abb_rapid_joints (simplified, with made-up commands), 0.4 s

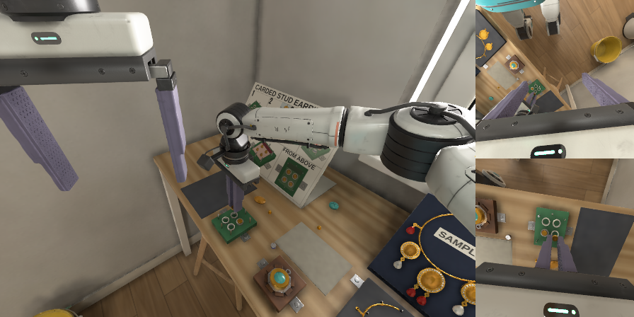R joints 94 10 -103 66 -81 80 -65, 545 -46 64, 0 0 -100, 87 50 0, 13. L joints 131 31 -95 100 -52 100 -109, 369 111 343, 0 0 -100, 0 100 0, 128. Torso joints 281. Base. Camera 157 -10 515, 80 -9 -60, -11 -99 0
T_ROB_R: MoveAbsJ [93.9,10.2,-103.4,66.1,-81.1,79.8,-65.1], v10, fine, tool0;
T_ROB_R: g_MoveTo 13.2;
T_ROB_L: MoveAbsJ [131.3,30.8,-94.6,99.7,-52.1,100.2,-109.0], v10, fine, tool0;
T_ROB_L: g_MoveTo 128.0;
Set_torso [281.1];
Set_base [0.0,0.0,0.0];

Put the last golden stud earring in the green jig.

T_ROB_R: MoveAbsJ [91.6,10.0,-104.3,65.5,-82.4,77.7,-65.3], v60, fine, tool0;
T_ROB_R: g_MoveTo 11.1;
